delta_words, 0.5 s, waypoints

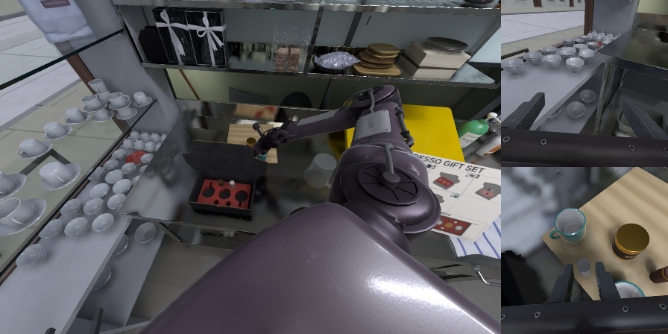R -1 640 608, -50 77 40, 62 1 78, 30. L -513 668 -62, -36 29 89, 93 4 36, 110. Base. Head -42 52. Camera 1577, 0 79 61, 100 0 0

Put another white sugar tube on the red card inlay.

R left 15 down 36 away 9 tipaway 0 open 16 L right 0 B500500500 E500500
